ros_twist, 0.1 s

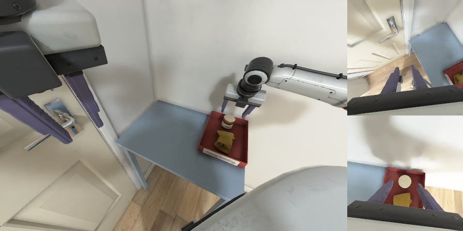R 414 -482 135, 26 -32 -91, -77 -63 0, 85. L 341 54 349, 29 10 -95, 34 -94 0, 40. Base. Head -25 42. Camera 146 -35 501, 67 -31 -67, -42 -91 0

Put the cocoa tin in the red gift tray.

right_twist: {linear: {x: -0.002, y: 0.005, z: 0.090}, angular: {x: 0.00, y: 0.00, z: 0.00}}
right_gripper: {position: 0.085}
left_twist: {linear: {x: 0.000, y: 0.000, z: 0.000}, angular: {x: 0.00, y: 0.00, z: 0.00}}
left_gripper: {position: 0.040}
cmd_vel: {linear: {x: 0.000, y: 0.000}, angular: {z: 0.00}}
head: {pan: 0.00, tilt: 0.00}
